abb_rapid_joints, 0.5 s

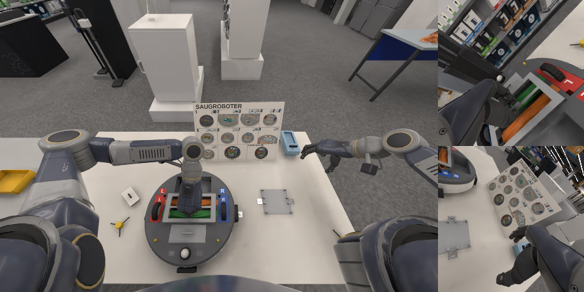R joints 93 85 -98 95 114 -57 -53, 413 -384 167, 0 0 -100, 71 70 0, 82, tips 15 -2 125, 24 95 125, 6 95 125, -10 41 66, -22 39 60. L joints 30 76 -105 104 108 -93 -116, 260 104 110, -1 -5 -100, 99 -17 -1, 0, tips 18 -37 124, 24 -54 125, 4 -51 124, -10 -43 56, -22 -42 51. Torso joints 613. Base. Head 0 52. Camera 108 -1 667, 61 0 -79, 0 -100 0
T_ROB_R: MoveAbsJ [93.2,85.2,-97.8,95.1,113.6,-56.9,-52.8], vmax, fine, tool0;
T_ROB_R: g_MoveTo 81.7;
T_ROB_R: Set_thumb [15.4,-1.8,124.5];
T_ROB_R: Set_index [23.8,95.1,125.3];
T_ROB_R: Set_middle [6.1,94.9,125.4];
T_ROB_R: Set_ring [-10.1,40.6,65.7];
T_ROB_R: Set_little [-21.5,38.7,59.7];
T_ROB_L: MoveAbsJ [30.2,76.2,-104.9,103.9,107.8,-92.5,-116.1], vmax, fine, tool0;
T_ROB_L: g_MoveTo 0.0;
T_ROB_L: Set_thumb [17.6,-37.2,123.9];
T_ROB_L: Set_index [24.1,-53.6,125.1];
T_ROB_L: Set_middle [3.6,-50.5,124.3];
T_ROB_L: Set_ring [-10.2,-43.3,55.8];
T_ROB_L: Set_little [-22.1,-42.2,51.1];
Set_torso [613.0];
Set_base [0.0,0.0,0.0];
Set_head [0.1,52.0];

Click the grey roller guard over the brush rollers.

T_ROB_R: MoveAbsJ [93.2,85.0,-98.0,95.0,113.4,-56.7,-52.9], vmax, fine, tool0;
T_ROB_R: Set_thumb [15.5,-1.7,124.5];
T_ROB_R: Set_index [23.8,94.8,125.2];
T_ROB_R: Set_middle [6.1,95.1,125.4];
T_ROB_R: Set_little [-21.3,38.7,59.7];
T_ROB_L: MoveAbsJ [30.4,74.8,-106.9,102.1,107.1,-91.5,-118.4], vmax, fine, tool0;
T_ROB_L: Set_thumb [17.7,-62.1,113.1];
T_ROB_L: Set_index [21.1,-41.7,120.1];
T_ROB_L: Set_middle [4.8,-40.5,118.9];
T_ROB_L: Set_ring [-10.4,-42.8,55.2];
T_ROB_L: Set_little [-21.5,-41.7,51.1];
Set_torso [614.7];
